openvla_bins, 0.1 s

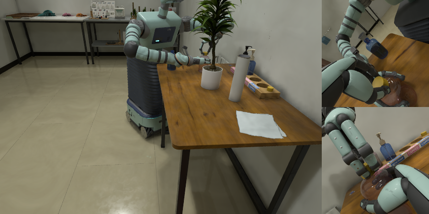R 288 -305 1313, 57 -20 80, 81 30 -50, 36, tips 16 17 103, 17 66 104, 3 65 105. L 281 -339 1269, -3 87 49, 100 1 4, 18, tips 22 -25 104, 19 -57 105, 3 -53 104. Base. Camera 1180, 2 -87 -49

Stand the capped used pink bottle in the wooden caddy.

128 128 128 128 128 128 67 128 128 128 128 128 128 128 128 128 128 128 128 128 128 128 10 128 128 128 128 128 128 128 128 128 128 128 128
